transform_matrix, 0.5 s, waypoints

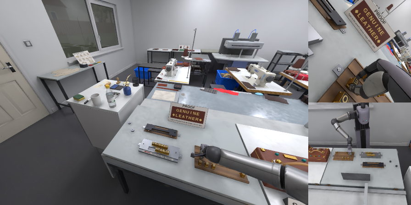R 500 -288 33, 0 0 -100, 95 -30 0, 5, tips 13 26 105, 13 50 106, 5 37 61, -8 34 54. Base. Camera 139 -3 671, 82 0 -57, 0 -100 0
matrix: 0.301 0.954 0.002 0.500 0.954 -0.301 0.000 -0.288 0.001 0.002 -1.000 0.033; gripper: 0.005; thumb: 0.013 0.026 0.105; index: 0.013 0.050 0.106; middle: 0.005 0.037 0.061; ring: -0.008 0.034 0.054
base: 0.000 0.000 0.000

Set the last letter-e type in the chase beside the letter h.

matrix: 0.304 0.953 0.002 0.501 0.953 -0.304 0.001 -0.286 0.001 0.001 -1.000 0.054; gripper: 0.000; thumb: 0.014 0.038 0.101; index: 0.015 0.040 0.102; middle: 0.005 0.037 0.056; ring: -0.008 0.034 0.051
